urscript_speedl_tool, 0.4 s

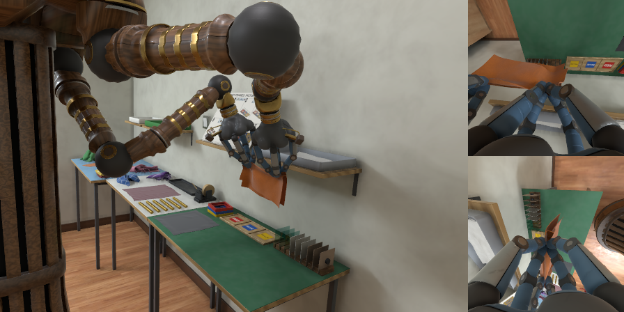R 154 217 1000, 23 92 33, -97 18 17, 7, tips 0 -13 179, 11 4 179, 1 14 181, -8 -1 182. L 61 217 1131, 39 91 11, -90 37 22, 0, tips 0 7 180, 10 -1 184, -5 -11 181, -19 1 175. Base. Camera 627, 1 17 98, 100 -5 0

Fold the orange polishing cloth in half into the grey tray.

speedl(in_tool([-0.068, -0.028, -0.121, 0.10, -0.09, -0.02]), a=5) # right
rq_move(255) # right
set_thumb([0.000, 0.000, 0.002]) # right
set_index([0.000, 0.000, 0.002]) # right
set_middle([0.000, 0.000, 0.002]) # right
set_ring([0.000, 0.000, 0.002]) # right
speedl(in_tool([-0.043, -0.053, -0.126, 0.09, -0.09, 0.02]), a=5) # left
rq_move(254) # left
set_thumb([0.000, 0.000, 0.000]) # left
set_index([0.000, 0.000, 0.000]) # left
set_middle([0.000, 0.000, 0.000]) # left
set_ring([0.000, 0.000, 0.000]) # left
set_base([0.000, 0.000, 0.000])
